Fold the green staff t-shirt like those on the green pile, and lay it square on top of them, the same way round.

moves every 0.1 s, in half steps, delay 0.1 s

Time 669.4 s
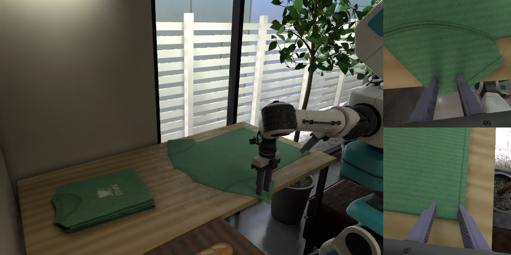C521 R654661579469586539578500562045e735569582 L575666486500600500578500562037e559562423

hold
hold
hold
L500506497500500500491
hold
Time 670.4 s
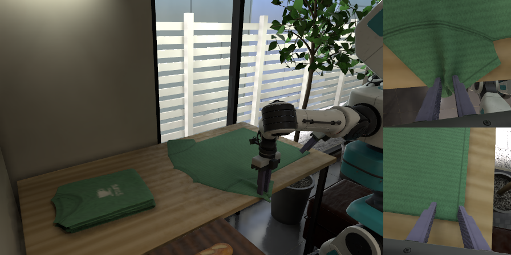C521 R654661579469586539578500562045e735569582 L574666486500600501578500562026e559561423

hold
hold
hold
L500506500500500500492
hold
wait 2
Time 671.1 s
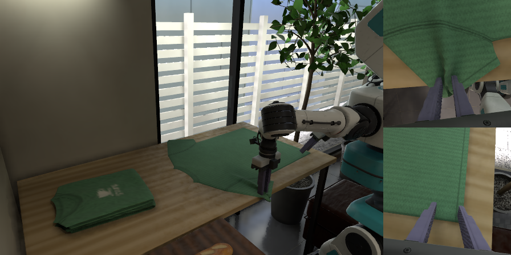C521 R654661579469586539578500562045e735569582 L575666486500600500578500562017e559562423

hold
hold
L500506497499500499496
hold
hold
L500504497500500500500
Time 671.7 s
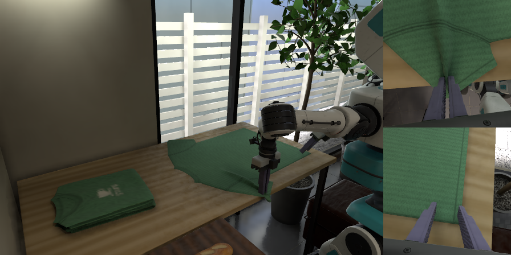C521 R654661579469586539578500562045e735569582 L575666487500600500578500562007e559562423

L500504497500500500495
hold
L500506500
hold
hold
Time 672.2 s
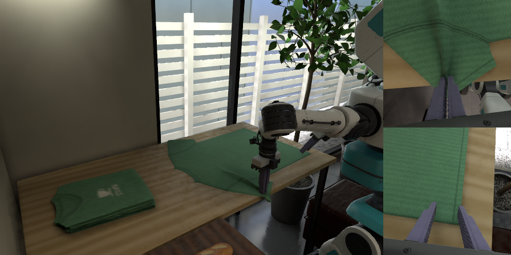C521 R654661579469586539578500562045e735569582 L574666487500600500578500562004e559562423

hold
L500504497
hold
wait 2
R500504500
R500512500
